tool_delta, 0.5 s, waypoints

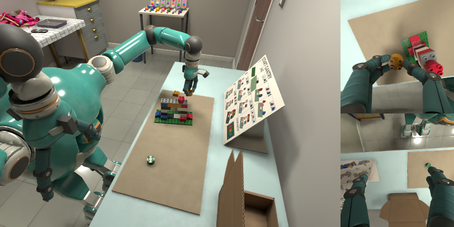R -202 337 221, 0 100 0, 25 0 97, 126, tips 0 -75 146, 12 74 147, -12 74 147. L 104 523 745, 1 100 2, -49 3 -87, 22, tips 0 19 144, 12 -21 146, -12 -19 146. Base. Camera 1454, 1 67 74, 100 -2 0

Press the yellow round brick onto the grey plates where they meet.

R500500500 L473573459501498462485t500480491i500519493m500515495 B500500500
